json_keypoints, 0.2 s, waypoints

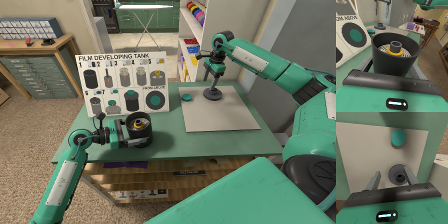R 592 -493 963, 4 7 -100, 99 -14 3, 68. L 498 -82 905, -4 -97 -26, -100 4 -1, 98. Camera 128 -37 1369, 64 -30 -71, -43 -90 0
{"right": {"points": [587.1, -501.4, 1082.9, 548.7, -487.0, 961.8, 635.8, -499.3, 964.7]}, "left": {"points": [501.9, 34.0, 936.1, 438.7, -79.6, 904.7, 556.5, -84.2, 905.7]}}

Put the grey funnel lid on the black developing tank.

{"right": {"points": [605.3, -547.2, 1058.4, 560.8, -543.9, 938.1, 651.3, -547.0, 938.6]}, "left": {"points": [501.8, 33.7, 935.2, 444.6, -80.1, 903.9, 550.5, -84.3, 904.8]}}
